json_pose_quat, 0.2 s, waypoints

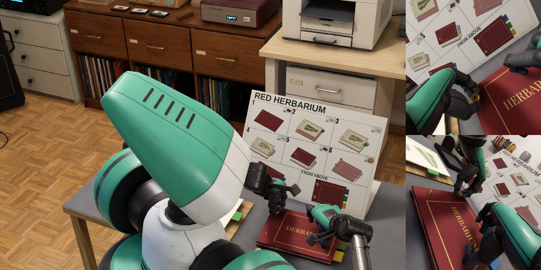R 503 101 27, 10 33 -94, 28 90 34, 31, tips 16 15 107, 16 78 108, 6 44 74, -10 40 66, -21 39 60. L 470 228 37, 0 -1 -100, -88 -47 0, 13, tips 14 -33 124, 24 -61 125, 6 -61 125, -10 -43 56, -22 -41 51. Base. Camera -330 -687 1131, 44 70 -56, 82 -57 -7
{"right": {"position": [0.503, 0.101, 0.027], "rotation": [0.026, 0.148, 0.973, 0.172], "gripper": 0.031, "thumb": [0.016, 0.015, 0.107], "index": [0.016, 0.078, 0.108], "middle": [0.006, 0.044, 0.074], "ring": [-0.010, 0.040, 0.066], "little": [-0.021, 0.039, 0.060]}, "left": {"position": [0.470, 0.228, 0.037], "rotation": [0.003, 0.856, -0.516, 0.004], "gripper": 0.013, "thumb": [0.014, -0.033, 0.124], "index": [0.024, -0.061, 0.125], "middle": [0.006, -0.061, 0.125], "ring": [-0.010, -0.043, 0.056], "little": [-0.022, -0.041, 0.051]}, "base": [0.000, 0.000, 0.000]}

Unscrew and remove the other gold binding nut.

{"right": {"position": [0.503, 0.100, 0.021], "rotation": [0.026, 0.150, 0.973, 0.175], "gripper": 0.034, "thumb": [0.017, 0.011, 0.107], "middle": [0.006, 0.044, 0.075], "little": [-0.021, 0.039, 0.059]}, "left": {"rotation": [0.002, 0.856, -0.517, 0.003], "gripper": 0.000, "thumb": [0.016, -0.050, 0.118], "index": [0.022, -0.053, 0.122], "middle": [0.006, -0.052, 0.121], "ring": [-0.011, -0.043, 0.056], "little": [-0.021, -0.041, 0.052]}, "base": [0.000, -0.001, -0.001]}
